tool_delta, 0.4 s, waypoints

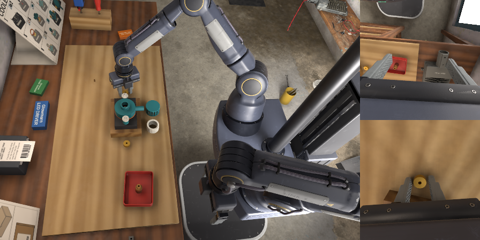R -111 979 733, -1 100 -1, 88 1 47, 33. L 170 714 216, 0 100 0, 12 0 -99, 110. Base. Camera 1013, 11 84 53, 99 -12 0

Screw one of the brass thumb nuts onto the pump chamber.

R500500500500500500468 L500500500 B500500500
